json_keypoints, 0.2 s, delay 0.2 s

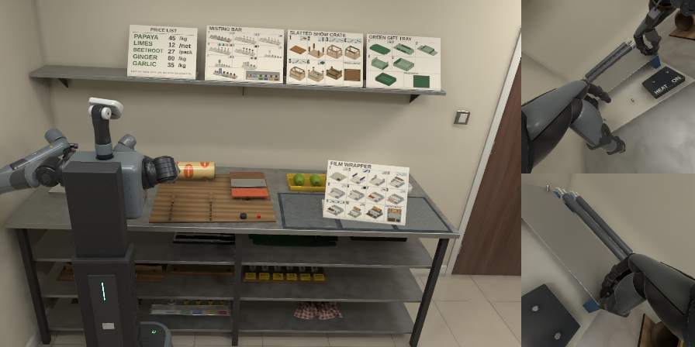R 685 84 100, -1 2 -100, 97 26 0, 19, tips 15 27 124, 25 62 124, 6 65 124, -14 43 56. L 490 301 195, -1 0 -100, -100 0 1, 53, tips 17 1 124, 28 -93 125, 6 -44 75, -13 -40 67. Base. Camera -1492 -460 1131, 90 -9 -43, -8 -100 6
{"right": {"points": [686.3, 81.3, 219.8, 666.1, 79.3, 99.9, 704.0, 89.4, 99.7], "thumb": [15.4, 27.5, 123.5], "index": [24.8, 61.6, 124.3], "middle": [5.6, 64.8, 124.0], "ring": [-13.6, 43.4, 56.1]}, "left": {"points": [491.4, 300.1, 315.4, 453.4, 300.6, 195.9, 526.2, 300.7, 194.9], "thumb": [17.1, 0.7, 123.7], "index": [27.8, -93.3, 125.5], "middle": [5.6, -43.8, 75.4], "ring": [-13.1, -40.4, 67.1]}, "base": [0.0, 0.0, 0.000]}

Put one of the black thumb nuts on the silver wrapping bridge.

{"right": {"points": [687.4, 81.8, 219.6, 673.8, 81.6, 99.7, 698.2, 87.5, 99.6], "thumb": [16.3, 36.5, 121.1], "index": [24.3, 57.0, 123.3], "middle": [5.6, 59.8, 122.5], "ring": [-13.5, 43.5, 56.1]}, "left": {"points": [491.7, 300.4, 315.1, 453.9, 300.8, 195.6, 526.4, 301.0, 194.7], "thumb": [17.2, 0.7, 123.6], "index": [27.5, -93.3, 125.5], "middle": [5.6, -44.5, 74.9], "ring": [-13.1, -40.4, 67.2]}}
